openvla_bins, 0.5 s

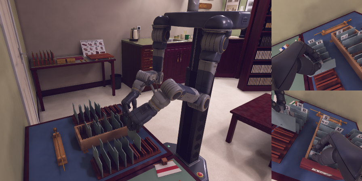R -26 143 949, 13 99 7, -89 15 -43, 0, tips 15 39 125, 24 53 126, 7 54 125, -10 43 56, -22 42 51. L -10 159 762, -22 76 62, 86 -14 49, 0, tips 15 -40 124, 24 -53 125, 6 -54 125, -10 -43 56, -22 -42 51. Base. Camera 600, 1 -92 -39

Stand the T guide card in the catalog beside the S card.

128 122 126 128 128 128 37 128 121 128 128 135 128 128 134 128 128 127 131 128 127 130 122 80 117 124 128 126 1 128 128 128 128 128 128 128 128 128 128 128 128 128 128 128 128 128 128
